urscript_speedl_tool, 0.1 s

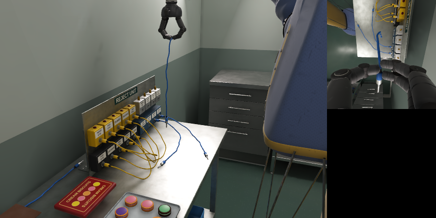R 42 156 1502, 1 100 0, -91 0 42, 2, tips 0 -15 159, 15 6 160, -15 12 160. Base. Camera 689, -1 35 94, 100 2 0

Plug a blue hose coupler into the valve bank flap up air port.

speedl(in_tool([-0.001, 0.009, 0.005, 0.00, 0.00, 0.00]), a=5)
rq_move(255)
set_thumb([0.000, 0.000, 0.000])
set_index([0.000, 0.000, 0.000])
set_middle([0.000, 0.000, 0.000])
set_base([0.000, 0.000, 0.00])
